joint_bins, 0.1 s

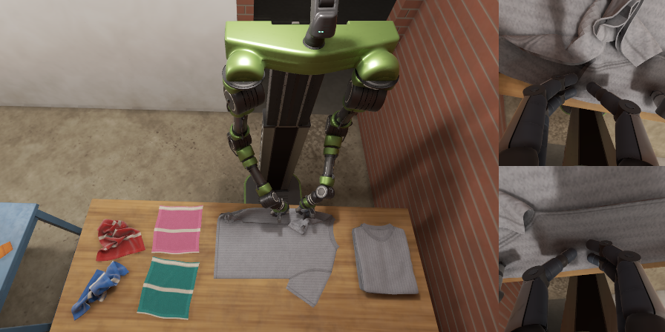R joints -29 -15 84 42 -53 103, 302 -30 804, 0 0 -100, -8 -100 0, 14, tips 0 -16 145, 12 15 147, -12 15 147. L joints -11 -24 92 46 -57 81, 300 116 812, 14 0 -99, 9 -100 1, 13, tips 0 16 146, 12 -15 147, -12 -15 147. Torso joints 814. Base. Camera 752 -212 2293, -46 1 -89, 1 100 0

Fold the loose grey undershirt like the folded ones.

128 128 128 128 128 128 27 128 128 128 128 128 128 128 128 128 128 128 128 128 128 128 27 128 128 128 128 128 128 128 128 128 128 128 128 128
